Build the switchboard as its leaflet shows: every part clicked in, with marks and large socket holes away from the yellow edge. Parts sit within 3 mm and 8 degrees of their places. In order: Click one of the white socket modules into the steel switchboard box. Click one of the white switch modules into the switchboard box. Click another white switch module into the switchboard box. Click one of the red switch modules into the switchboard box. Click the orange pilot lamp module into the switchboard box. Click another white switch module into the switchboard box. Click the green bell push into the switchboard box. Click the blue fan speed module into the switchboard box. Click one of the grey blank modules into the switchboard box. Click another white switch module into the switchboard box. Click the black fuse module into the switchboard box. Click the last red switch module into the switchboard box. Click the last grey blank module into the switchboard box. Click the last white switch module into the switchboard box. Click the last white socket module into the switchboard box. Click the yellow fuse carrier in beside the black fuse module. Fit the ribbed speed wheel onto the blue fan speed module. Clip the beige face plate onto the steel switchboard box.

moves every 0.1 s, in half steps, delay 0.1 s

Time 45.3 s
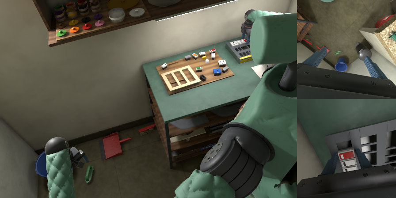C549 R654803637499600500526500404055e680700522 L386749361500600500435500424110e433706244

R502490496500500500507
R502476496
R494460494
R463446486502498500500
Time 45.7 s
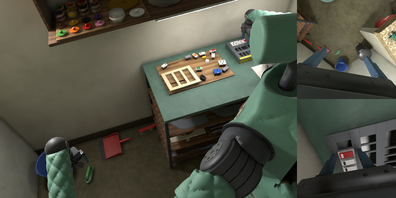C549 R654800637500600500526500404062e682697522 L386749361500600500435500424110e433706244

R427444477500496500500
R401458473500494500500
R382480469500492502500
R376492468500492502500e467524514
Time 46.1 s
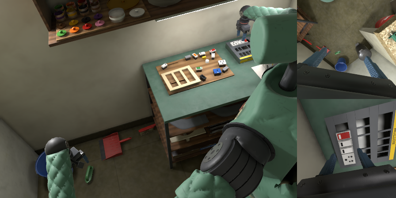C549 R637791632500600501530501405062e683693522 L386749361500600500435500424110e433706244

R376496468500492500500
R376494466500490500500
R378494466500490500500
R380494468500490500500
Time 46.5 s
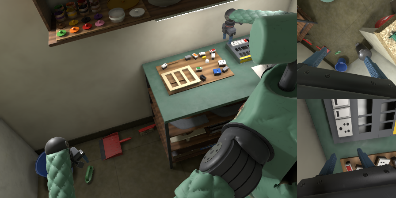C549 R610791626500600500536500407062e676698525 L386749361500600500435500424110e433706244

R376496466500490500500
R378496468500492502500
R374496466500492502500
R378496468500492500500e421538516
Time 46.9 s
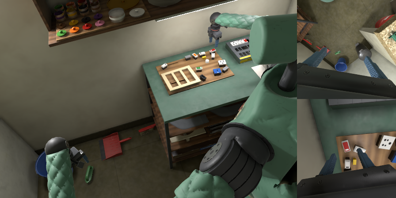C549 R579791618499600500543500410062e664707527 L386749361500600500435500424110e433706244

R380498468500492500500
R399502471500494500500
R417510476500494500500
R453516486
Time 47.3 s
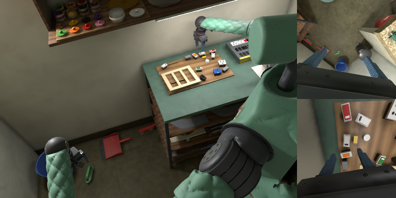C549 R556792612500600500548500412062e650713530 L386750361500600500435500424110e433706244

R482520491
R498512496
R502502498
hold
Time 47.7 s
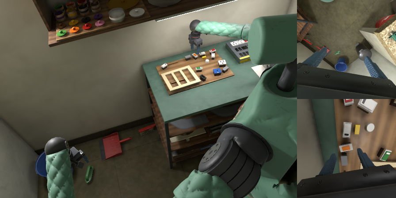C549 R553795611500600500549500413062e648715529 L386749361500600500435500424110e433706243

hold
hold
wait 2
R504496500
hold
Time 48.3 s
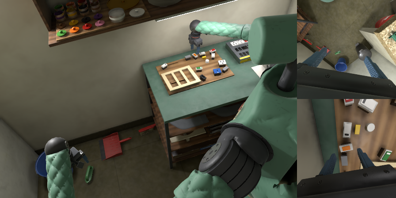C549 R553795611500600500549500413062e648715529 L386749361500600500435500424110e433706243

R502498498
hold
hold
R502518498
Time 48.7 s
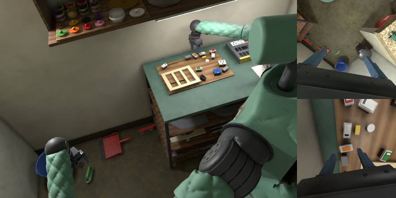C549 R553795611499600500549500413062e648715529 L386749361500600500435500424110e433706243

R502538498502500500500
R502544498
R500536500
R500522498
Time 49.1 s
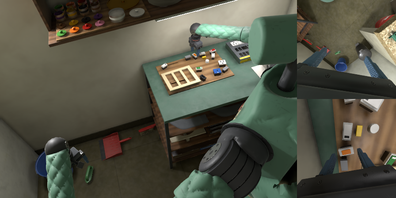C549 R553804611500600500549501413062e645719528 L386749361500600500435500424110e433706243

R502508498500500500460
R502500498500502500460
R502496498500502500460
R502496498500500500460
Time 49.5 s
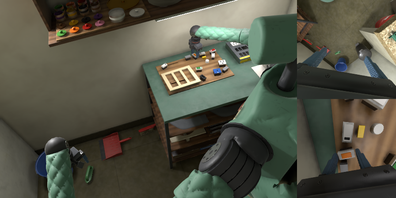C549 R553806611500600500548500412045e645720528 L386749361500600500435500424110e433706243

R502494500500500500490
R500480498502500500490
R504458498502500500490
R518428501
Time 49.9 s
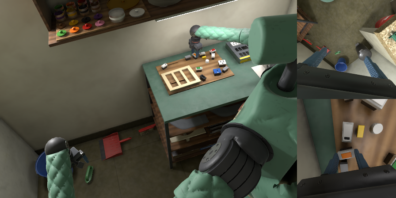C549 R554802612500600501548501412045e646718528 L386750361500600500435500424110e433706243

R538410506498502502500
R575426516498504502500
R605458523500506500500e552460500
R621480528500508500500
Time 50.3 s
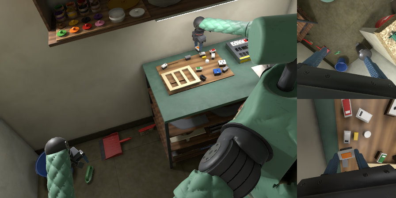C549 R565789614499600501546501411045e660708529 L386749361500600500435500424110e433705243

R621494528498508500500
R623498528500508500500
R619498528500508500500
R619496526500508500500
